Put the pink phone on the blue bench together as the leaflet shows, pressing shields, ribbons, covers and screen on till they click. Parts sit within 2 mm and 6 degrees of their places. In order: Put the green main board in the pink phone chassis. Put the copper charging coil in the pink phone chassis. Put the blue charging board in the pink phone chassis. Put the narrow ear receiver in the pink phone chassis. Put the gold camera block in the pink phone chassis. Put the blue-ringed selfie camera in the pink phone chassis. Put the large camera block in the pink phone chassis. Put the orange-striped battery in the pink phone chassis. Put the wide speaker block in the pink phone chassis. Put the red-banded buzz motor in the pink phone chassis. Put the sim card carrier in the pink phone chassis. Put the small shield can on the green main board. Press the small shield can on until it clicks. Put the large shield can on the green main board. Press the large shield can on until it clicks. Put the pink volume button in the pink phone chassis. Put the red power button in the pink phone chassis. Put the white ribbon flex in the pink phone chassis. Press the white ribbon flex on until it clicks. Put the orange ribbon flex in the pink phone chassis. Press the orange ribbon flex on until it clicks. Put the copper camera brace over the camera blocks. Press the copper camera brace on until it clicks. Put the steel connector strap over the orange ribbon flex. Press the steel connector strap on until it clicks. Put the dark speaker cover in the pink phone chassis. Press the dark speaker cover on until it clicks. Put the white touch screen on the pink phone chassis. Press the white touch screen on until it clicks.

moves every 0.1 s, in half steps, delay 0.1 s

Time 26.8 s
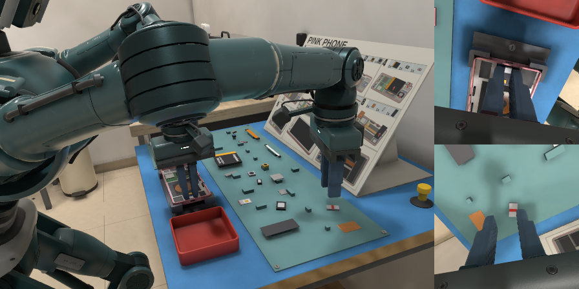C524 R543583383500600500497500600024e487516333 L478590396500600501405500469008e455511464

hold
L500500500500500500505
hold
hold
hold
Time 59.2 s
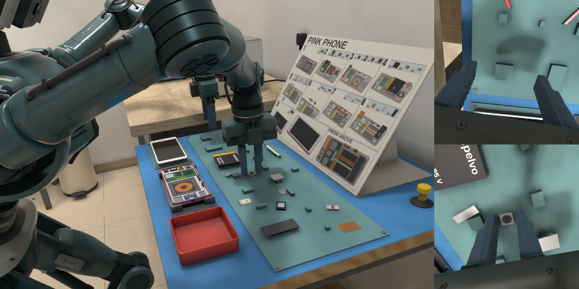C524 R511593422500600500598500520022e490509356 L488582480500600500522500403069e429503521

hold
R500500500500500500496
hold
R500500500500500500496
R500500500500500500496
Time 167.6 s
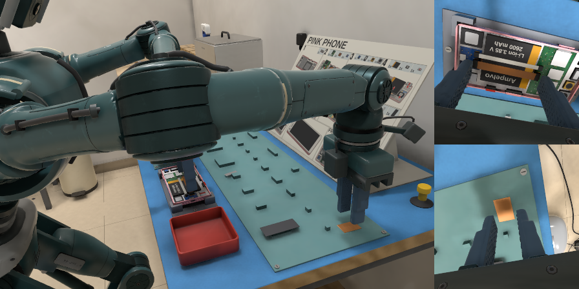C524 R548588370500600501526501404025e487523327 L476587408503600501469500595074e458522481

hold
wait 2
L500504502498500504500
L500510504498500508500
L500512502500498506500
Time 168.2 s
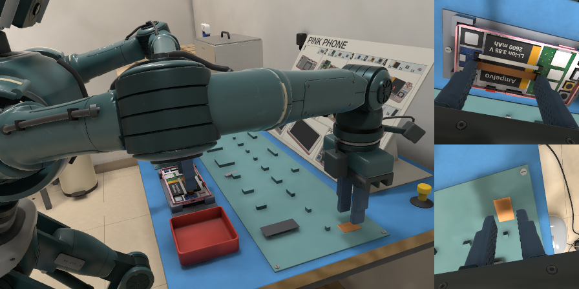C524 R548588370500600501526501404025e487523327 L476588408501600500469500595068e459523481

L498510500
L498506500
L500504500
hold
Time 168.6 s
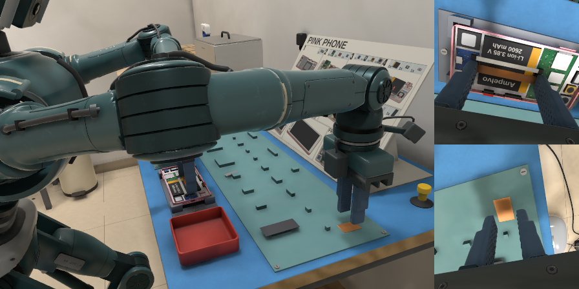C524 R548588370500600501526501404025e487523327 L476589408499600500468500595068e459524481

hold
L500510500
L500518500
L500524500
L500528502
hold
L500524500
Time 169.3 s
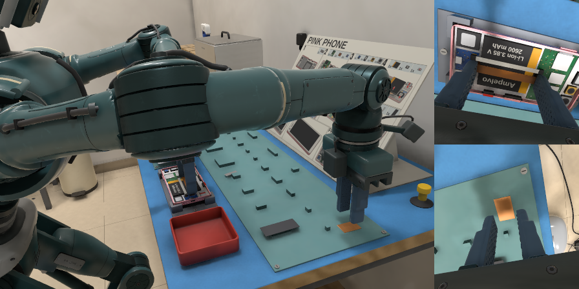C524 R548588370500600501526501404025e487523327 L476590408499600500468500595068e459524481

L500516500
L500506500
L500504500
hold
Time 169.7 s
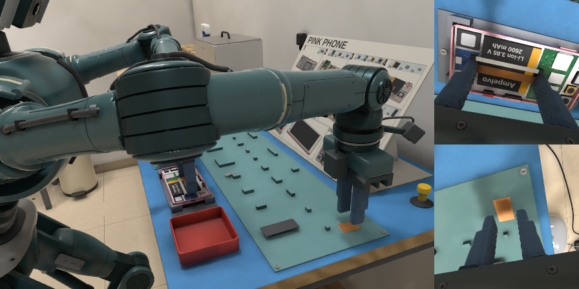C524 R548588370500600501526501404025e487523327 L476589408499600500468500595068e459524481

L500504500
hold
R500504500 L500502500
R500516502 L500498500
R500528504 L500494502500500500517
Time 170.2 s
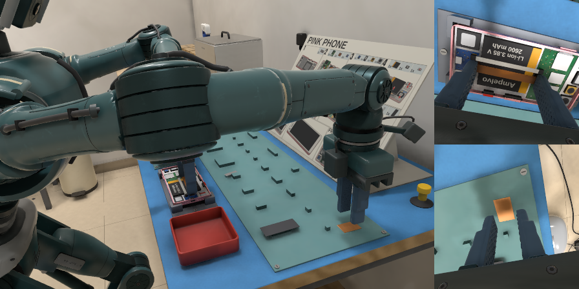C524 R548588370500600501526501404025e487523327 L476589408499600500468500595068e459524481

R500526504 L498490510500498500500
R500520502 L496488522500494500500
R500514502 L492484542500488500500e488482540
R500512500 L491480562500484500500e481478560
